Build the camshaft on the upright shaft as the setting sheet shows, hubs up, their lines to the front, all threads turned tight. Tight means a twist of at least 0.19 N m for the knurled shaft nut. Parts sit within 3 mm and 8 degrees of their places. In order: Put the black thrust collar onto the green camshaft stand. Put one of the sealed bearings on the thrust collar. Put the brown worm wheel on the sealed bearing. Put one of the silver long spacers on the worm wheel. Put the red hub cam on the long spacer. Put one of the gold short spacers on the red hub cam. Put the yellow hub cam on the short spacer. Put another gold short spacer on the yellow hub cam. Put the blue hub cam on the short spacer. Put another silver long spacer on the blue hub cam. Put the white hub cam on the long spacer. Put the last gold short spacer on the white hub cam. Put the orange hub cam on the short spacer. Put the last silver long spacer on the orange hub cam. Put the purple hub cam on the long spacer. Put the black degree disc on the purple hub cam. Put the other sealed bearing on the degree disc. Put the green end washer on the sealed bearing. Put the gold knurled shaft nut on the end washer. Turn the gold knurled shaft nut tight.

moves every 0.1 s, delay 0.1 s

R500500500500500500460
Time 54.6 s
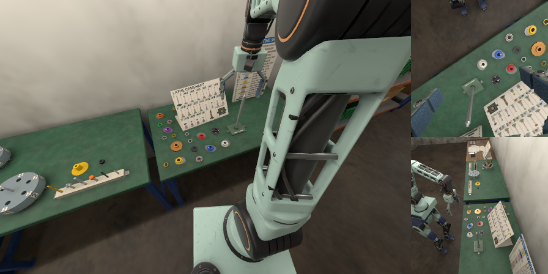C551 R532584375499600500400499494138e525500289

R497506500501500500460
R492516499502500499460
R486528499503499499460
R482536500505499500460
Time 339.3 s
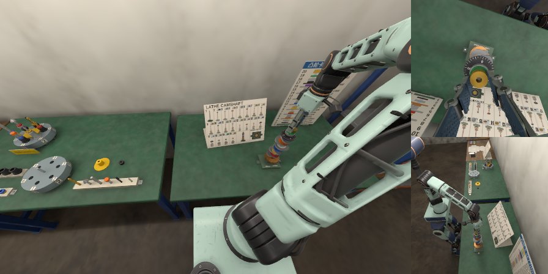C551 R599614361500600501406500467032e564508289

R497500497500550500500
R497500497499550500500
R496500497499551501500
R496500497499551501500e495500503
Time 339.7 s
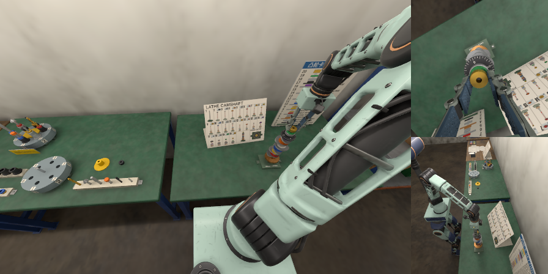C551 R599614361500600501405500532032e560507291

R495500498499551501500
R495500498499550501500
R494500498500550501500
R494500499500550501500
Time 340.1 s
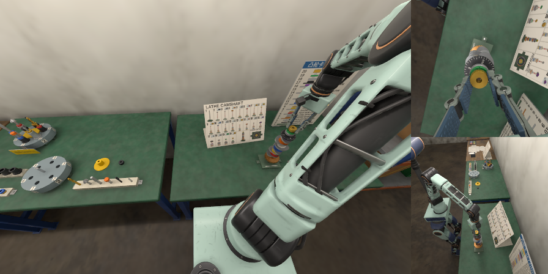C551 R600614361501600500454500589032e557506293

R494500499500550501500
R494500500500550501500
R494500500500550501500
R494499500501551501500
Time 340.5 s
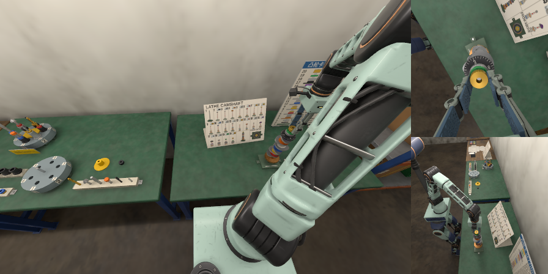C551 R600614361501600500526500596032e554506296

R494499501501550501500e495499502
R494499501501545501500e497499501
R496499501500538501500
R497500498500527500500
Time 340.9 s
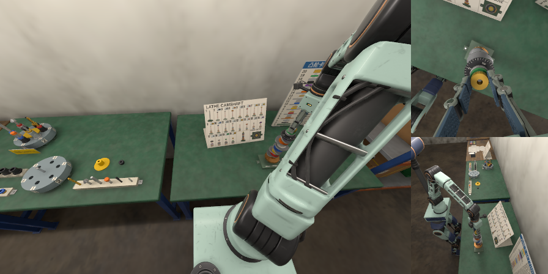C551 R599614361500600500582500558033e552506297

R498500497500517500500
R498500497500509501500
hold
hold
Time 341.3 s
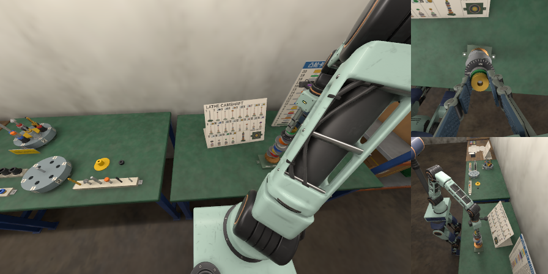C551 R599614361500600501592499540033e552506297

R497500497499507500500
R497500497499513500500
R497500497499516501500
R497500497499515501500
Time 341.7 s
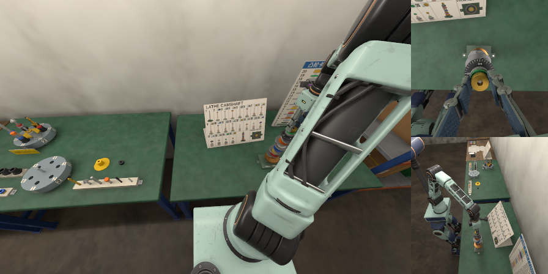C551 R599614361501600501596499526033e551506298

R497500497499509501500
hold
hold
R497500497499501501537
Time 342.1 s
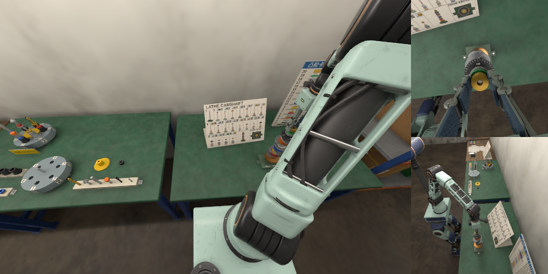C551 R599614361500600501598499519033e551506298

hold
hold
hold
hold
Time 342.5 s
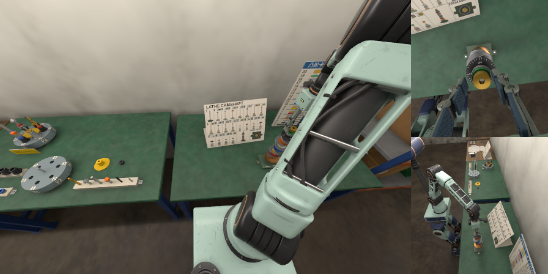C551 R599614361500600500598500518070e551506298

hold
hold
hold
R500491500
R499481499
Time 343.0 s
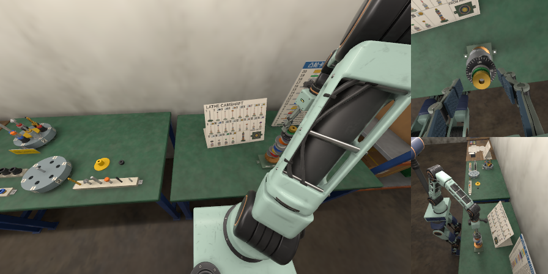C551 R599614361499600500598501518070e551506298

R498471497500497500500
R495465493500494500500
R489465485500489500500
R484469478500484500500
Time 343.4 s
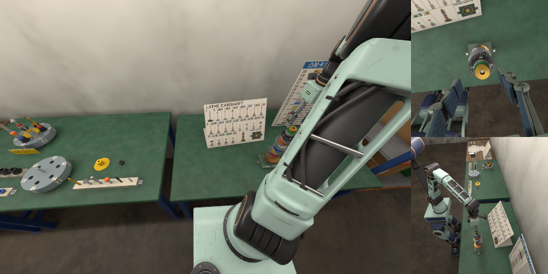C551 R596599357500600500596500528070e546502290

R483478476500483500500
R486486480499485500500
R492494488499491501500
hold
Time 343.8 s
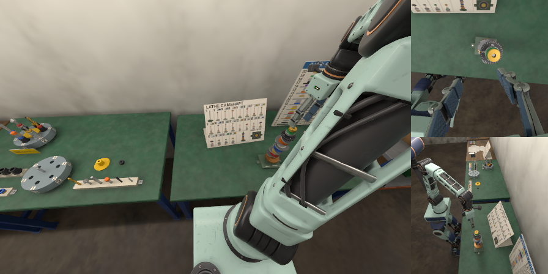C551 R591592349500600500589499546070e541499281

hold
hold
hold
hold
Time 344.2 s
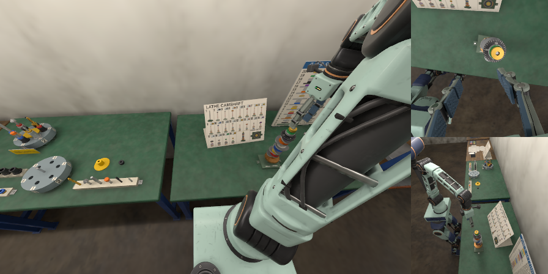C551 R590592349500600500588500547070e541499281

R500500500
hold
hold
hold
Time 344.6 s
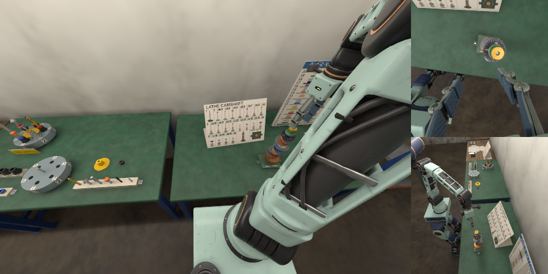C551 R590592349499600500588500547070e541499281

hold
hold
hold
hold
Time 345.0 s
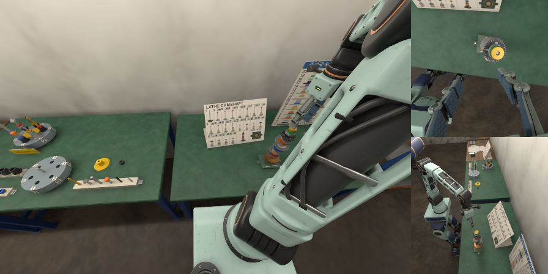C551 R590592349499600500588500547070e541499281

done
